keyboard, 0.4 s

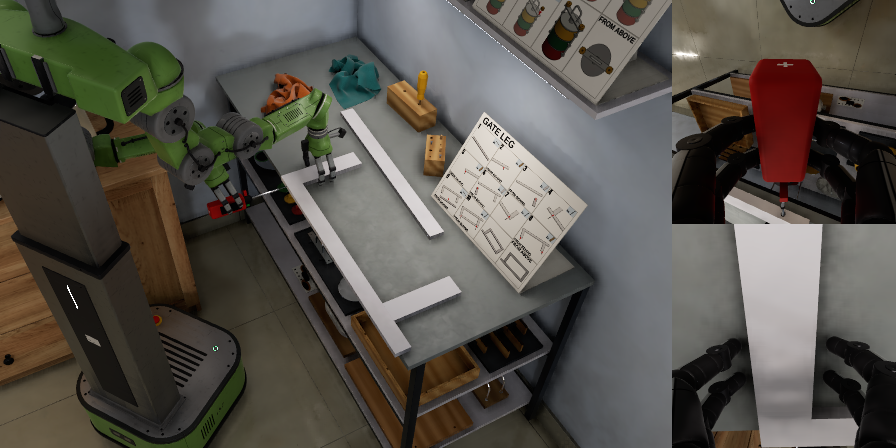R -64 1445 1582, 0 100 0, 44 0 -90, 79, tips 19 -47 147, 18 48 146, -18 47 146, -18 -47 146. L -322 1451 1440, 37 91 -19, -41 34 85, 34, tips 19 25 145, 18 -26 145, -18 -25 144, -18 25 145. Base. Camera 1463, -1 73 68, 100 1 0

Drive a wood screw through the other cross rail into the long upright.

R> f3 w1 x28 thumb 0 12 -1 index 0 -14 0 middle 0 -14 0 ring 0 14 0 L> d6 w3 x15
